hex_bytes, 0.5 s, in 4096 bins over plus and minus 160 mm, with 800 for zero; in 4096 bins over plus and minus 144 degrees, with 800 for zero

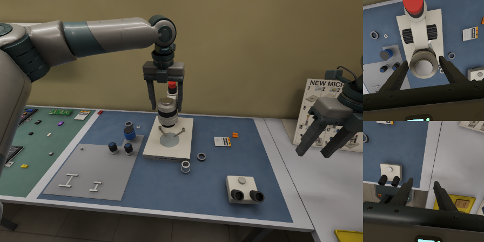R 377 366 288, 0 100 0, 100 0 -9, 60. L -57 362 501, 0 100 0, 99 0 -11, 88. Base. Camera 579, 0 66 75, 100 0 0

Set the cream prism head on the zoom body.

73C3F39548018007F238E70F5DE3848028048004F4800800800
